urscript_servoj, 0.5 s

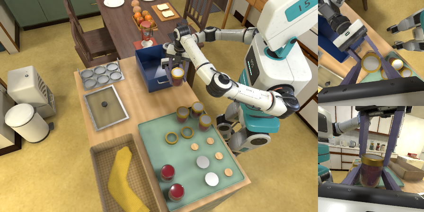R joints 68 30 -74 60 -22 78 -95, 506 -11 182, -29 95 -8, 96 29 -1, 71. L joints 105 -1 -84 57 -80 102 -43, 511 -27 232, -1 0 -100, -97 23 0, 73. Torso joints 387. Base. Camera 553 795 1068, 4 -57 -82, -100 -8 0
servoj([1.1849, 0.5284, -1.2986, 1.0475, -0.3835, 1.3671, -1.6570]) # right
rq_move(113) # right
servoj([1.8327, -0.0130, -1.4746, 1.0026, -1.3901, 1.7870, -0.7547]) # left
rq_move(110) # left
set_torso([0.387])
set_base([0.000, 0.000, 0.0000])

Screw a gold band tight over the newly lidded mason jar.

servoj([1.1855, 0.5297, -1.2990, 1.0522, -0.3860, 1.3670, -1.6600]) # right
rq_move(133) # right
servoj([1.8105, -0.0065, -1.4318, 1.0217, -1.4327, 1.8060, -1.8166]) # left
rq_move(122) # left
set_base([0.000, 0.000, -0.0003])
